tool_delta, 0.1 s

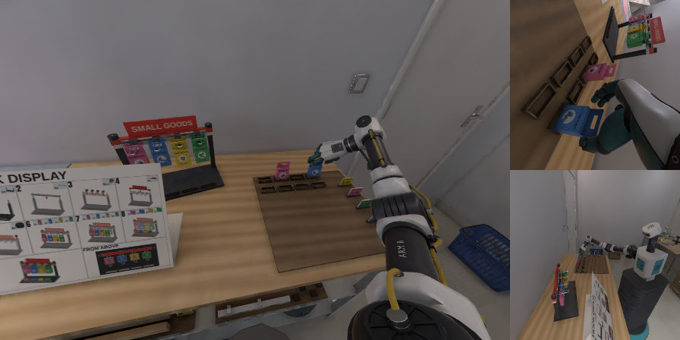R 314 434 617, -10 85 52, -98 0 -19, 62, tips 15 8 124, 23 85 125, 6 85 125, -10 40 66, -21 39 60. Base. Head -31 33. Camera 539, 4 62 78, 100 -6 0

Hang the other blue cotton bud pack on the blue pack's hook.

R501500504t500500500i500500500m500500500r500500499l500500500
